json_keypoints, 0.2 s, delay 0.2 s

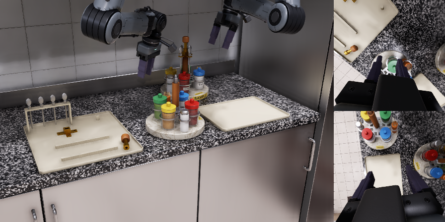R 269 -165 1147, -3 37 -93, 100 9 0, 80. L 281 160 1062, 19 13 -97, 58 -82 1, 36. Base. Camera -1056 720 1522, 83 -41 -39, -44 -90 1
{"right": {"points": [272.5, -209.4, 1258.8, 219.3, -169.4, 1147.1, 318.9, -160.8, 1147.5]}, "left": {"points": [258.2, 144.3, 1179.0, 297.5, 136.8, 1062.5, 265.1, 182.6, 1062.1]}, "base": [0.0, 0.0, 0.000]}

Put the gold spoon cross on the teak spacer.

{"right": {"points": [272.3, -209.4, 1258.7, 219.1, -169.4, 1147.0, 318.7, -160.7, 1147.4]}, "left": {"points": [292.3, 239.1, 1130.9, 332.7, 242.9, 1014.2, 285.1, 278.1, 1013.9]}, "base": [-0.1, 0.1, 0.000]}
